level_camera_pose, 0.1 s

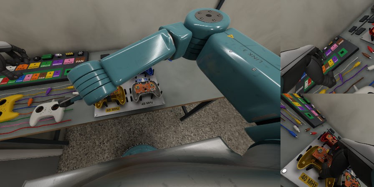R -131 346 208, -2 100 -1, -20 1 98, 20, tips 17 22 107, 17 70 108, 6 45 63. L -429 259 253, 0 100 0, 19 0 -98, 28, tips 16 -17 107, 16 -77 108, 6 -43 74. Base. Camera 401, 0 86 51, 100 0 0
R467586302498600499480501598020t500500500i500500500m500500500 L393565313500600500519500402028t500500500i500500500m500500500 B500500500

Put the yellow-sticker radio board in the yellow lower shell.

R467588302491600498479500598005t500505498i501494497
